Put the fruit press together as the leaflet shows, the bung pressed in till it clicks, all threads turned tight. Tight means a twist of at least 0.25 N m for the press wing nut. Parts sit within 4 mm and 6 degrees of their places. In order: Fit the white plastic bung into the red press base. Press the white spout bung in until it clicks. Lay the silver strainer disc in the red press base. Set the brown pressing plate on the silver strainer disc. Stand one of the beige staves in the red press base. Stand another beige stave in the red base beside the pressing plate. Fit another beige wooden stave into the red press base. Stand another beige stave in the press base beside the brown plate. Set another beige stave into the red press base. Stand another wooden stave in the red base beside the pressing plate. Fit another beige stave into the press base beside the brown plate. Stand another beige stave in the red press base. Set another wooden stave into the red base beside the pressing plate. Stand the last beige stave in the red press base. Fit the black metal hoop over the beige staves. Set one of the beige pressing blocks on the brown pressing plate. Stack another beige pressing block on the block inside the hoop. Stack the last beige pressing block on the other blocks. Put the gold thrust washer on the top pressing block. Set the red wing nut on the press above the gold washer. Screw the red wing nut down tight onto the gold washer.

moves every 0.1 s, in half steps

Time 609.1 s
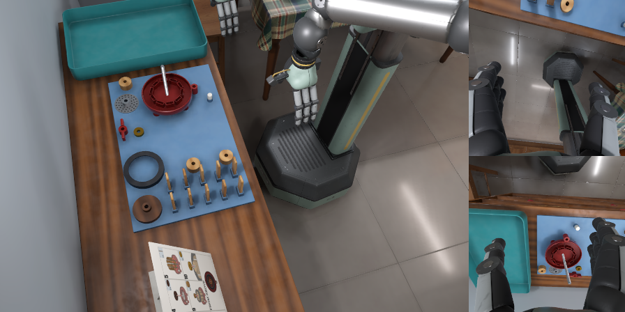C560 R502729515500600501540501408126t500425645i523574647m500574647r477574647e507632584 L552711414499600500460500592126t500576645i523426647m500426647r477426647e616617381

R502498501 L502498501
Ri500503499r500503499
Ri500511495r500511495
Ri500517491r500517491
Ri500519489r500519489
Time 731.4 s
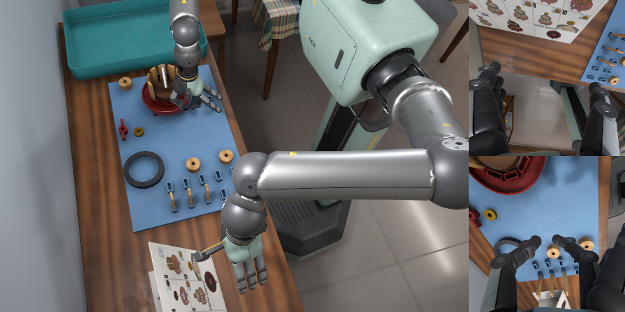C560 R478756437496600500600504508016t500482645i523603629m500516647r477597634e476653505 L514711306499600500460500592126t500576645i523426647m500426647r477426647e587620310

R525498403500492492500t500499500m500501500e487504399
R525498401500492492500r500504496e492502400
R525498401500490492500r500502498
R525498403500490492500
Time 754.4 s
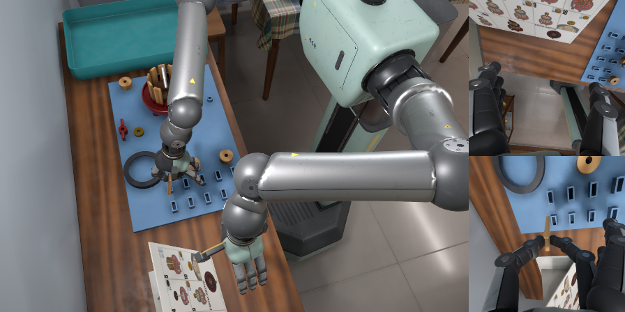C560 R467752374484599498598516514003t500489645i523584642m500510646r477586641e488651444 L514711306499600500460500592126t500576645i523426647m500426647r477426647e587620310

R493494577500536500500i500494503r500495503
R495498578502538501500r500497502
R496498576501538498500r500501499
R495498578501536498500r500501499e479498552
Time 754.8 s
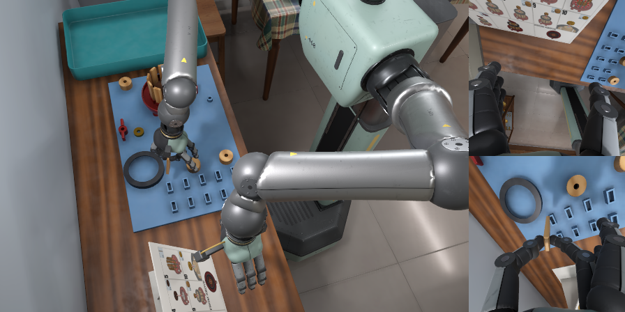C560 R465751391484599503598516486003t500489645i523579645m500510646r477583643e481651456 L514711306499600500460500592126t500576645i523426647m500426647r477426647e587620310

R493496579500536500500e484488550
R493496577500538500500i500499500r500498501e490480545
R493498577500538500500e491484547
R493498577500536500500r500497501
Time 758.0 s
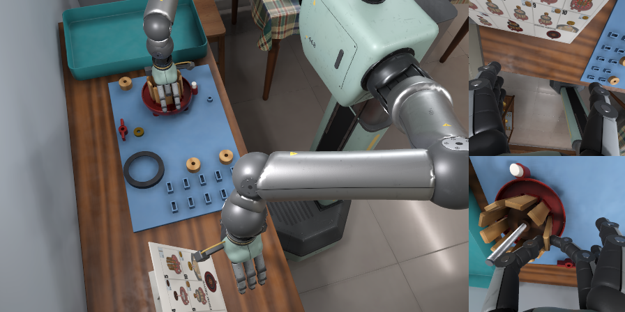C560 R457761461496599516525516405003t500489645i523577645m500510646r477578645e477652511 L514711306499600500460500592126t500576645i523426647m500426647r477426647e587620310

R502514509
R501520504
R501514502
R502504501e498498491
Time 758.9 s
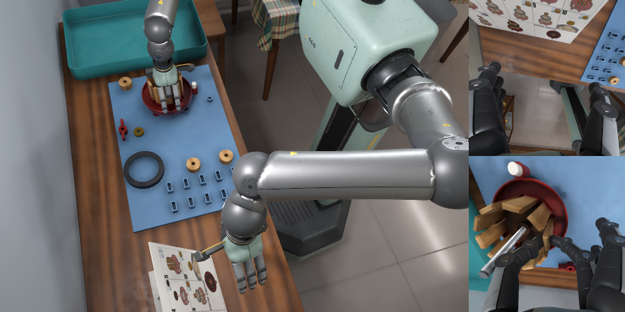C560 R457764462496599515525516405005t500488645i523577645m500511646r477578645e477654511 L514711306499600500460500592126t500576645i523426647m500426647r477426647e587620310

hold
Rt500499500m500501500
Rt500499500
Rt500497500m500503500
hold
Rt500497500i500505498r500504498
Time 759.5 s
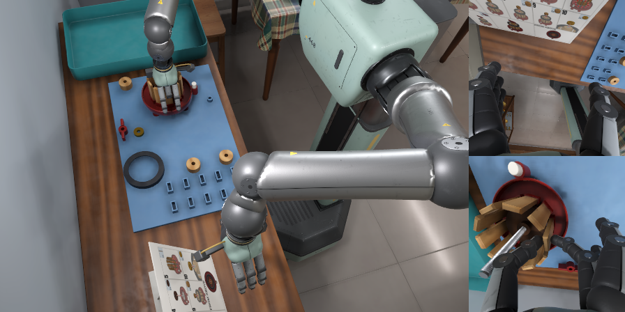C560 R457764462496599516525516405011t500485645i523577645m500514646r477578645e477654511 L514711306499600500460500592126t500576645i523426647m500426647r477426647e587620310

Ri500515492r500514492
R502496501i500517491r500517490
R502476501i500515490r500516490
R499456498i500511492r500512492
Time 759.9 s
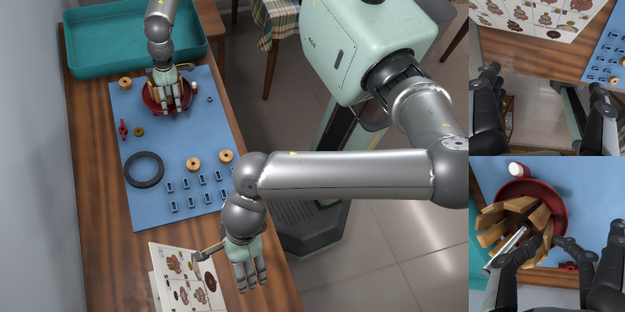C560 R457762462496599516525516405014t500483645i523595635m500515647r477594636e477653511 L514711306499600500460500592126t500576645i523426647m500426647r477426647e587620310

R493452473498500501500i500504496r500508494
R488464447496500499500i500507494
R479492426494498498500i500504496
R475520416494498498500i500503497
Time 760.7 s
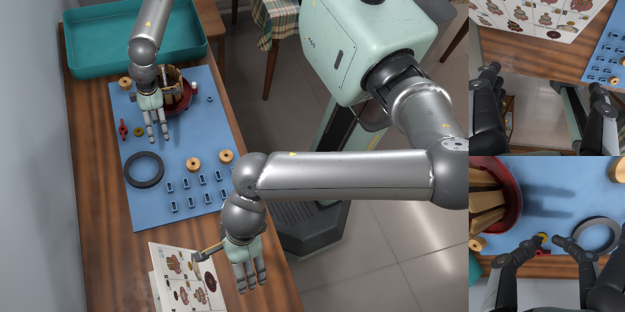C560 R448763432498600508526508404014t500483645i523602629m500515647r477602630e474656487 L514711306499600500460500592126t500576645i523426647m500426647r477426647e587620310

R476532414494500500500
R475534412492498500500
R474534414492498500500
R475534416492500500500
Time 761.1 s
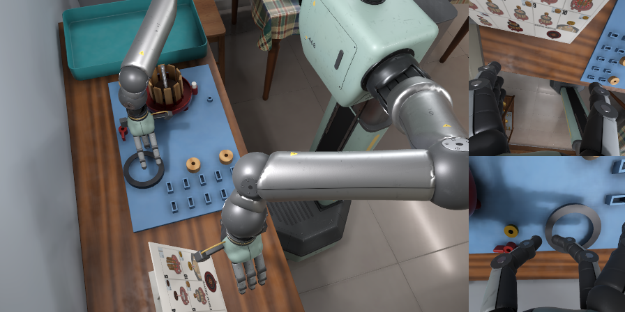C560 R443771413499600503527503404014t500483645i523602629m500515647r477602630e476664468 L514711306499600500460500592126t500576645i523426647m500426647r477426647e587620310

R479536432494500500500
R485538450
R492524475498498501500
hold
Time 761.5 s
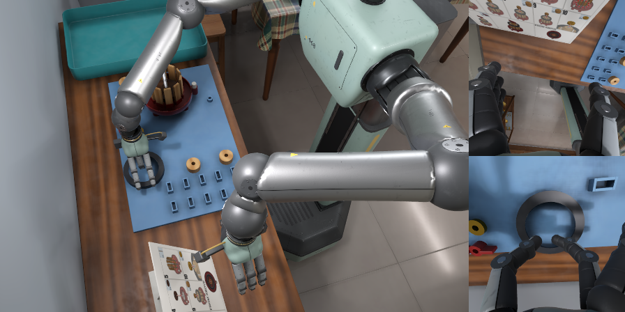C560 R439778401500600501528501404014t500483645i523602629m500515647r477602630e481673454 L514711306499600500460500592126t500576645i523426647m500426647r477426647e587620310

hold
hold
hold
hold
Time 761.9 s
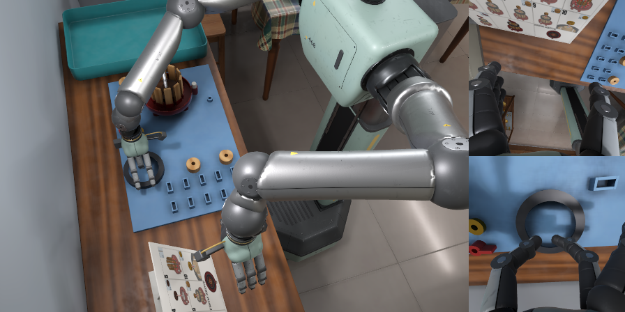C560 R439778401500600500528500404014t500483645i523602629m500515647r477602630e481673455 L514711306499600500460500592126t500576645i523426647m500426647r477426647e587620310

Rt500495501m500505501
Rt500473504m500527504r500500499
R503498503t500441497m500553500
Rt500427484m500567490
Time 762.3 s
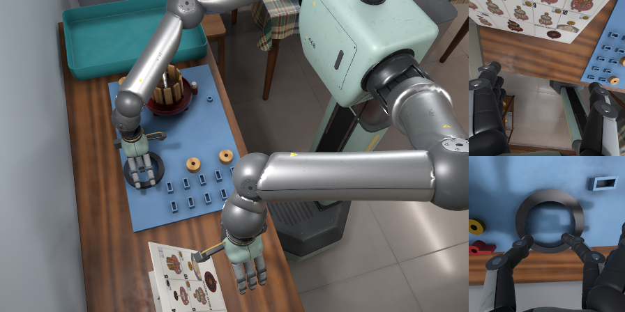C560 R439778401500600500528500404062t500461649i523602629m500540651r477600631e481673455 L514711306499600500460500592126t500576645i523426647m500426647r477426647e587620310

Rt500439477m500560479
Rt500462479m500539479
Rt500480486m500519487
Rm500508494
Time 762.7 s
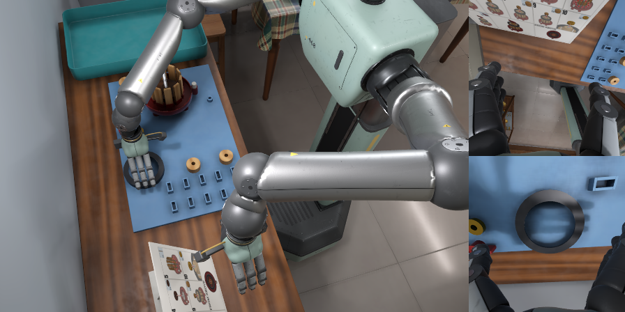C560 R439778401500600500528500404126t500405631i523602629m500599631r477598633e481673455 L514711306499600500460500592126t500576645i523426647m500426647r477426647e587620310

Rt500492493
Rt500494494
Rt500499499i500499500m500499500r500503496
R501510504t500504504i500495503m500495503r500499499
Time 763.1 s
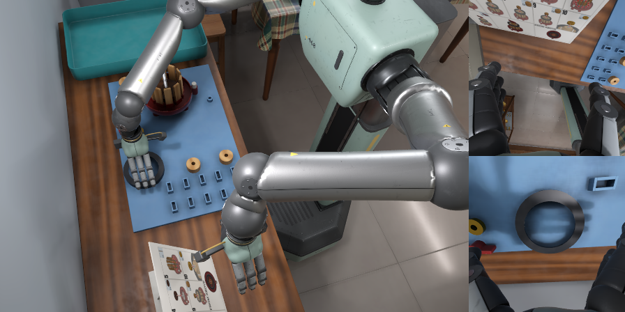C560 R439778401500600500528500404126t500398625i523602629m500601629r477598633e481673455 L514711306499600500460500592126t500576645i523426647m500426647r477426647e587620310

R501524504501502498500t500509508i500492505m500492505r500495501
R503536505t500506505i500490506r500493502
R501540502t500506505i500495502m500494503r500494501
R503540503t500505504i500496502m500495503r500502497
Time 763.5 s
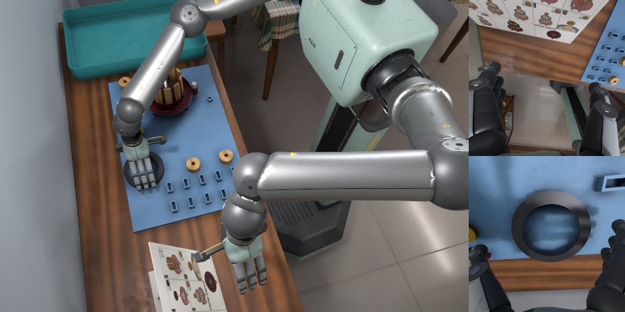C560 R439785401501600501527500404126t500405631i523592635m500593634r477590637e483679452 L514711306499600500460500592126t500576645i523426647m500426647r477426647e587620310

R503534503i500497502r500500499
R503520503i500499501m500499501r500498502
Rr500499500
R501498504r500500501
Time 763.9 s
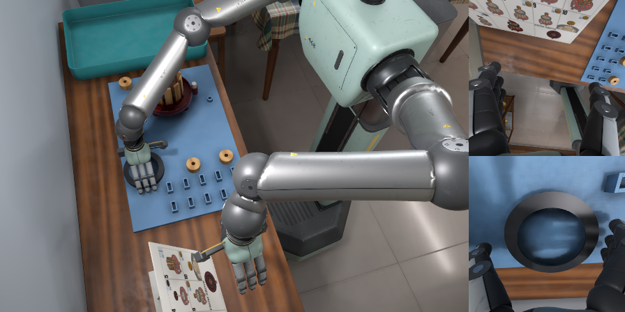C560 R439791401500600501527500404126t500408635i523590636m500591636r477590636e485683450 L514711306499600500460500592126t500576645i523426647m500426647r477426647e587620310

Ri500499501m500499501r500499500
Rt500503502i500497502m500497502r500498502
Rt500505504i500494504m500494504r500494504
Ri500494504
Rt500505504i500495504m500495504r500495504
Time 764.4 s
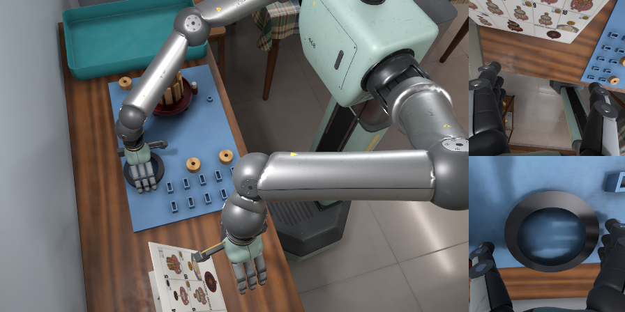C560 R439791401500600501527500404126t500412637i523586639m500586639r477586639e485683450 L514711306499600500460500592126t500576645i523426647m500426647r477426647e587620310

Rt500507504i500495503m500496503r500495503
Rt500508504i500495503m500495503r500495503
Rt500507504i500494504m500494504r500494504
Rt500503502m500495503
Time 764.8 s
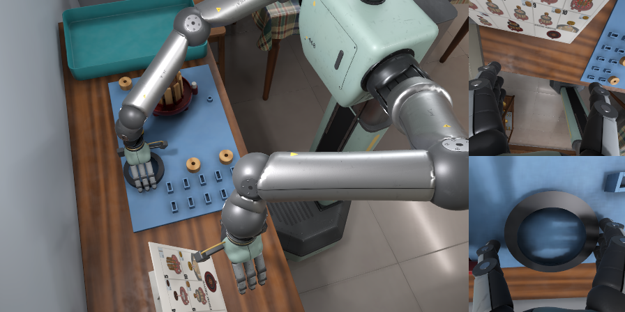C560 R439791401500600501527500404126t500419642i523580643m500582642r477580643e485683450 L514711306499600500460500592126t500576645i523426647m500426647r477426647e587620310

Rt500502502i500495503m500500499r500495503
Rt500503502i500493502m500500499r500493502
Rt500504502i500497501r500493501
Rt500505502i500499500m500502499r500499500
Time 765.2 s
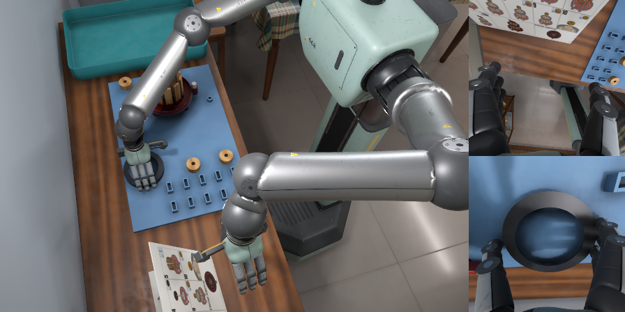C560 R439791401501600500527500404126t500422644i523575646m500581642r477574646e485683450 L514711306499600500460500592126t500576645i523426647m500426647r477426647e587620310

Ri500502499r500503499
Rt500503501
hold
Rt500502500i500502499
Rr500502500
hold
Rt500499500i500499500m500499500r500499500
Rt500505503i500496502m500496502r500496502
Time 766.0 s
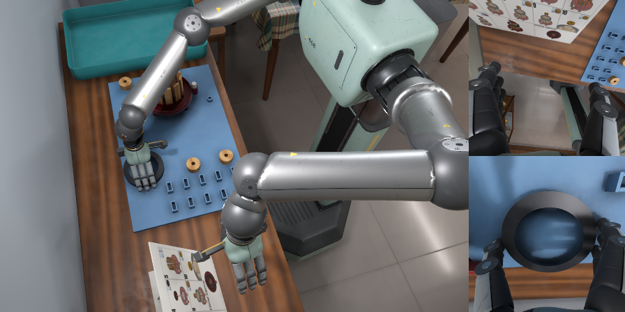C560 R439791401500600501527500404126t500426645i523578644m500582641r477578645e485683450 L514711306499600500460500592126t500576645i523426647m500426647r477426647e587620310

Rt500512504i500493503m500493503r500493502
Rt500515505i500493503m500493504r500493503
Rt500515504i500492503m500493503r500492502
Rt500514504i500491503m500493503r500492503
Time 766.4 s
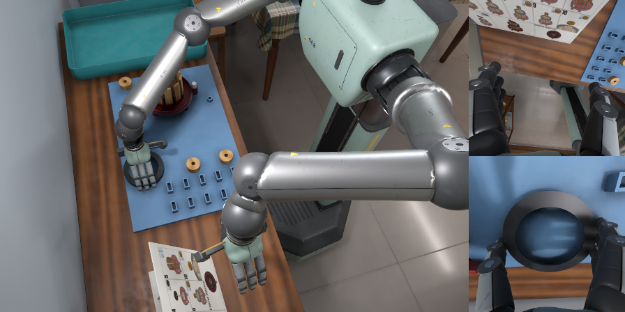C560 R439790401500600501527501404126t500430647i523575646m500578644r477574646e485683450 L514711306499600500460500592126t500576645i523426647m500426647r477426647e587620310

Ri500491504r500491503
Rt500514504
R503490505r500492503
R503464505
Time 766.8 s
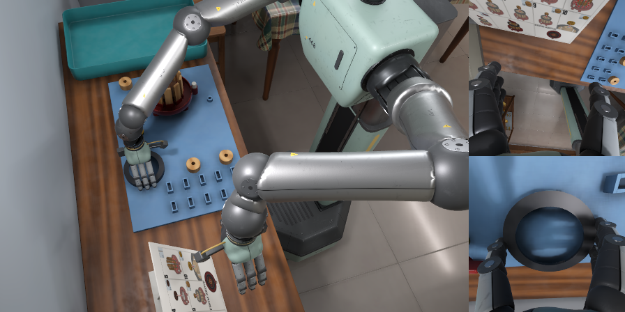C560 R439789401501600501527501404126t500429647i523574646m500578644r477573646e484682450 L514711306499600500460500592126t500576645i523426647m500426647r477426647e587620310

R503434511e478446525
R506408524
R511400542
R514406562500502500500
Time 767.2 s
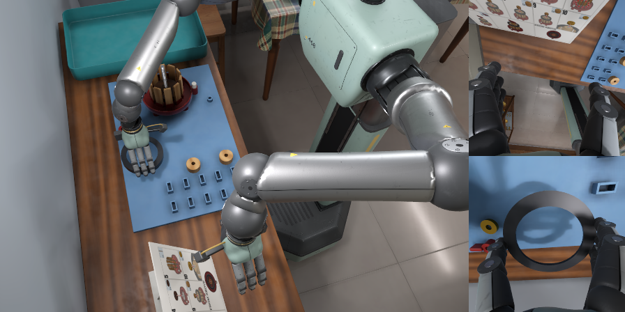C560 R440771407500600501527501404126t500429647i523574647m500578644r477573647e478668461 L514711306499600500460500592126t500576645i523426647m500426647r477426647e587620310

R516418577
R516426585501502498500
R518432586499504498500e494450590
R519438588e501454587
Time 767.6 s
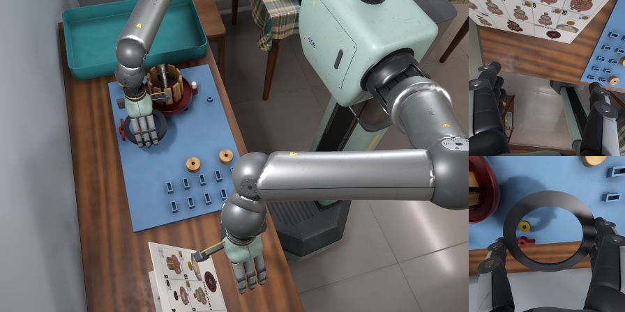C560 R443756425500600500525500403126t500429647i523574647m500578644r477573647e474655483 L514711306499600500460500592126t500576645i523426647m500426647r477426647e587620310

R520438591500502500500
R519444595500502500500
R520452599500504500500
R522462601
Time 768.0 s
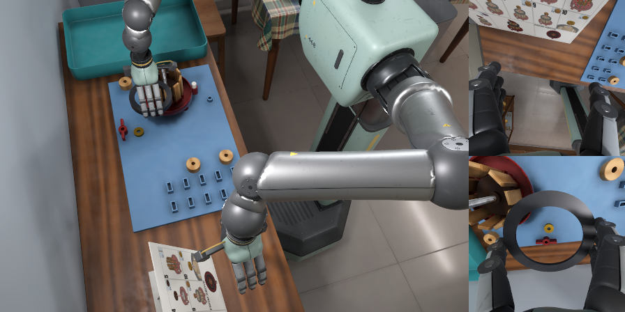C560 R447745446500600500523500403126t500429647i523574647m500578644r477573647e477648506 L514711306499600500460500592126t500576645i523426647m500426647r477426647e587620310

R522468601501502498500e528486587
R521474603501504498500e533490584
R522486601e535502582
R521510597502502501500e534518578
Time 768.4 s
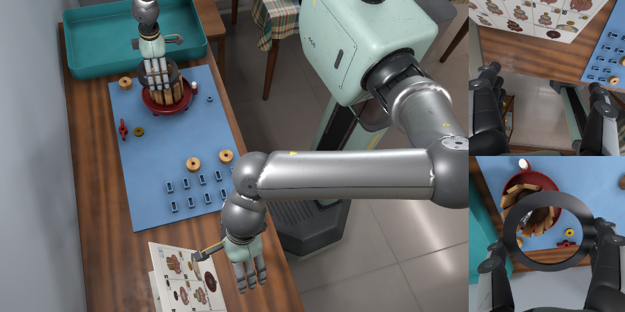C560 R452742468500600500521500402126t500429647i523574647m500578644r477573647e484647526 L514711306499600500460500592126t500576645i523426647m500426647r477426647e587620310

R518536584502502501500e527526559
R511556551500502500500e511528528
R505558520
R501532502
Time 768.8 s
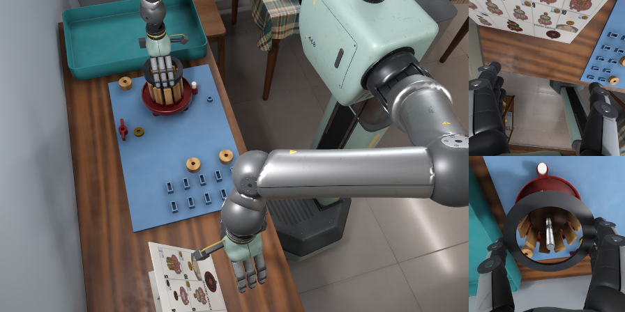C560 R453754477500600500520500402126t500429647i523574647m500578644r477573647e488652535 L514711307499600500460500592126t500576645i523426647m500426647r477426647e587620310

R502508499
Rt500515504i500493502m500495502r500492503
hold
R504494501
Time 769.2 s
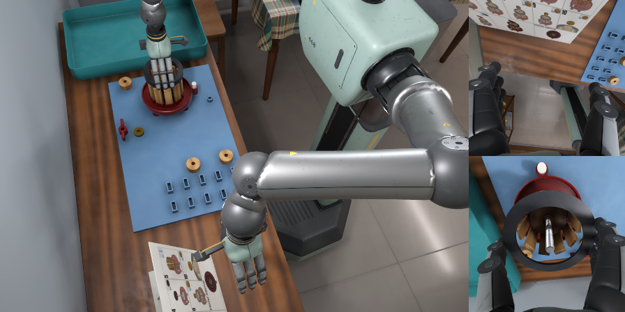C560 R453754477500600500520500402126t500429647i523574646m500578644r477573647e488653535 L514711307499600500460500592126t500576645i523426647m500426647r477426647e587620310

hold
R502494499
hold
hold
hold
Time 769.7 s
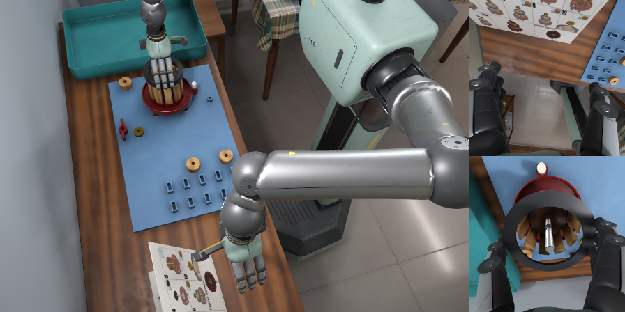C560 R453754477500600500520500402126t500429647i523574646m500578644r477573647e488653535 L514711307499600500460500592126t500576645i523426647m500426647r477426647e587620310

R502508501501500498500
R500518500502500499500
R500518500
R500512500500500500500
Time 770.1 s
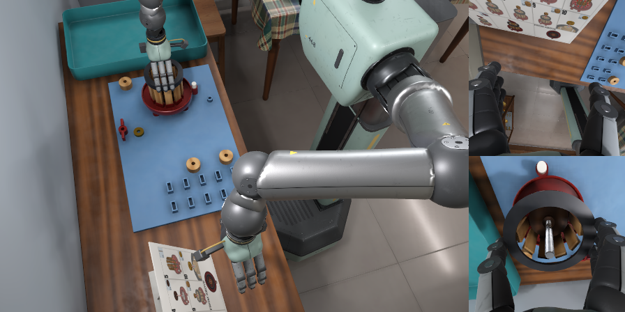C560 R453757477501600501520501402126t500429647i523574646m500578644r477573647e487654533 L514711307499600500460500592126t500576645i523426647m500426647r477426647e587620310

R504510501
R504510501
R502510501
R502510501
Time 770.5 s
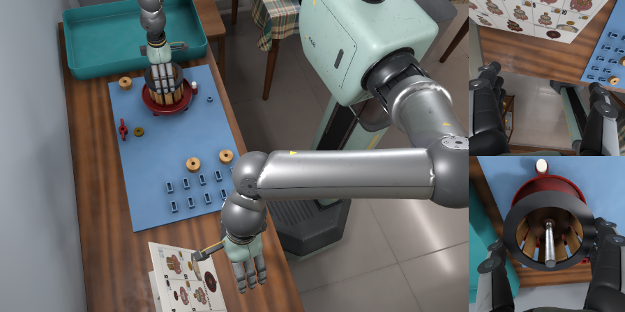C560 R453760477501600501520501402126t500429647i523574646m500578644r477573647e486656533 L514711307499600500460500592126t500576645i523426647m500426647r477426647e587620310

hold
hold
R502496499
hold
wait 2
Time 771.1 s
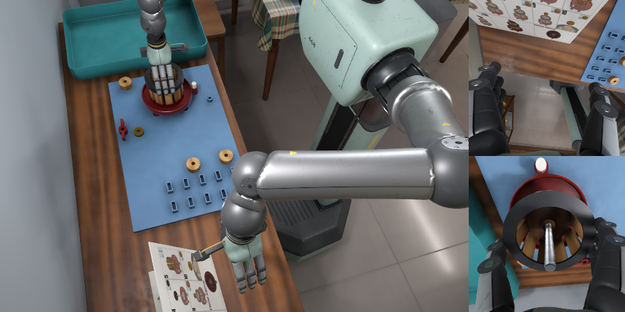C560 R453761477501600501520501402126t500429647i523574646m500578644r477573647e486656533 L514711307499600500460500592126t500576645i523426647m500426647r477426647e587620310

R502498501t500513503
Rt500506502i500497501m500498501r500497501
Rt500499500i500501500m500501500r500501500
R504498501
Ri500501500m500501499r500501500
Rt500499500r500500499
Rt500499499i500502499m500502498r500501499
Rt500493496i500506496m500506496r500506496
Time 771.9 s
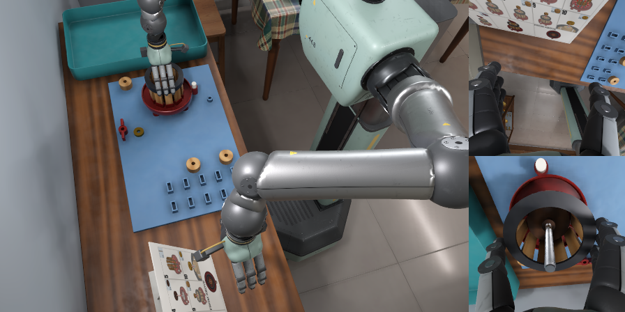C560 R453761477501600501520501402126t500427646i523577645m500580642r477576646e486656533 L514711307499600500460500592126t500576645i523426647m500426647r477426647e587620310

Rt500491495
Ri500504498m500504498
Ri500501499
Rm500500501
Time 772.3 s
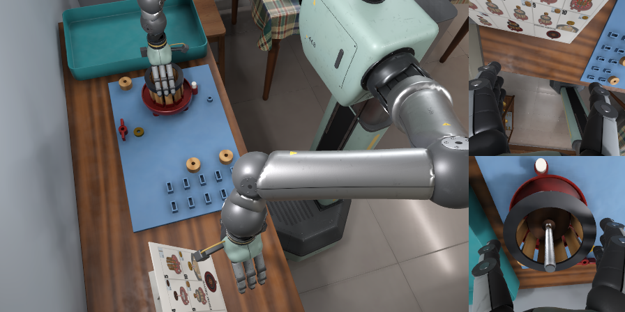C560 R453761477501600501520501402126t500418641i523581642m500586639r477581642e486656533 L514711306499600500460500592126t500576645i523426647m500426647r477426647e587620310

Rt500498499m500498502
R502488501m500497502
R502470501m500497502
R502452501m500497501
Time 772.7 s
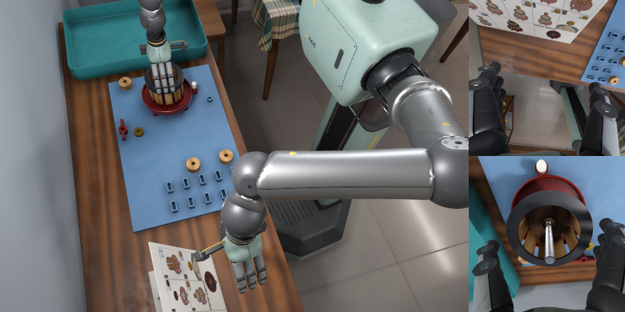C560 R453758477501600501520501402126t500417641i523581642m500583642r477581642e486655533 L514711306499600500460500592126t500576645i523426647m500426647r477426647e587620310

R502440501m500498501e507472504
R502442501
R502452501
R502472501
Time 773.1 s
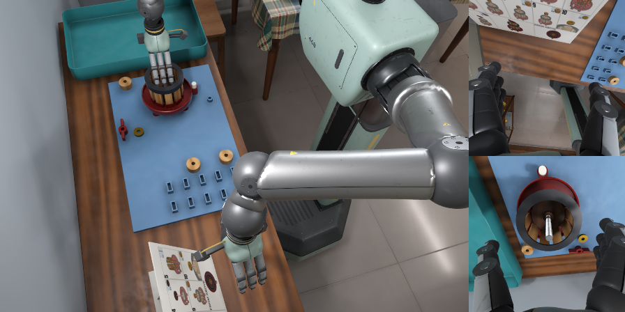C560 R453746477501600501520500402126t500417641i523581642m500581642r477581642e488650535 L514711306499600500460500592126t500576645i523426647m500426647r477426647e587620310

R502490501
hold
R502498501
hold
Rt500501500i500502499r500502499
Rt500503502i500507497m500497502r500508496
